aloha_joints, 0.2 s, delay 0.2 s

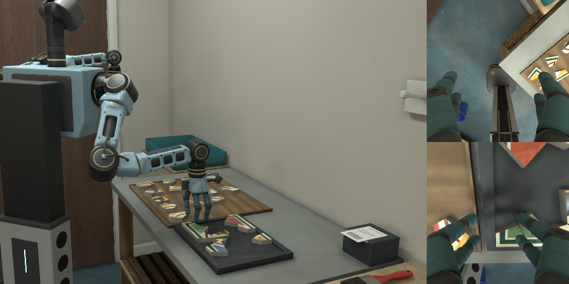R joints -44 3 62 123 -140 98 -91, 89 -506 56, 0 0 -100, -71 -70 0, 56, tips 19 -36 130, 19 36 130, -19 36 131, -19 -36 131. L joints 100 19 -88 78 -82 97 -30, 511 54 327, 0 0 -100, 0 -100 0, 112, tips 19 66 131, 19 -66 131, -19 -66 131, -19 66 131. Torso joints 831. Base. Camera -1296 -1050 636, 92 32 -22, 34 -94 2
[1.739, 0.338, -1.527, 1.367, -1.436, 1.700, -0.530, 1.00, 0.019, 0.066, 0.131, 0.019, -0.066, 0.131, -0.019, -0.066, 0.131, -0.019, 0.066, 0.131, -0.773, 0.049, 1.079, 2.150, -2.451, 1.711, -1.581, 0.50, 0.019, -0.036, 0.130, 0.019, 0.036, 0.130, -0.019, 0.036, 0.131, -0.019, -0.036, 0.131, 0.831, 0.000, 0.000, 0.000]

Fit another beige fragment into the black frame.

[1.738, 0.340, -1.527, 1.369, -1.435, 1.700, -0.529, 1.00, 0.019, 0.066, 0.131, 0.019, -0.066, 0.131, -0.019, -0.066, 0.131, -0.019, 0.066, 0.131, -0.606, 0.246, 0.710, 2.199, -2.569, 1.794, -0.525, 0.51, 0.019, -0.036, 0.130, 0.019, 0.037, 0.130, -0.019, 0.037, 0.131, -0.019, -0.037, 0.131, 0.832, 0.000, 0.000, 0.000]
